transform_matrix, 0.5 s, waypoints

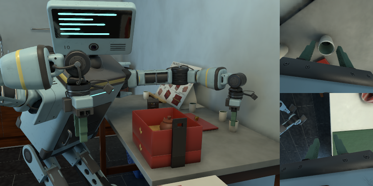R 411 -337 191, 1 0 -100, 88 -48 1, 41. L 635 465 53, 0 0 -100, 19 -98 0, 60. Base. Camera 955 -837 479, -55 81 -22, 83 56 1
right matrix: 0.479 0.878 0.012 0.411 0.878 -0.479 0.001 -0.337 0.006 0.010 -1.000 0.191; gripper: 0.041
left matrix: 0.981 0.194 -0.002 0.635 0.194 -0.981 0.000 0.465 -0.002 -0.001 -1.000 0.053; gripper: 0.060
base: 0.000 0.000 0.000

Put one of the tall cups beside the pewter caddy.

left matrix: 0.981 0.194 -0.002 0.634 0.194 -0.981 0.000 0.465 -0.002 -0.001 -1.000 0.053; gripper: 0.051
